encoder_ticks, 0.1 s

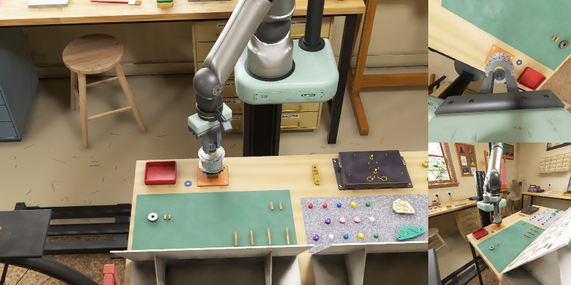R joints -10 27 -44 120 27 43 96, 420 -192 125, 0 0 -100, 54 -84 0, 25. Torso joints 531. Base. Camera 1534 -172 1266, -70 -1 -71, 2 100 -3
1933,2350,1549,3416,2354,2538,3143,25,531,0,0,2048

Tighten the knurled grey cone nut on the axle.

1913,2359,1523,3416,2374,2544,3235,0,531,0,0,2048
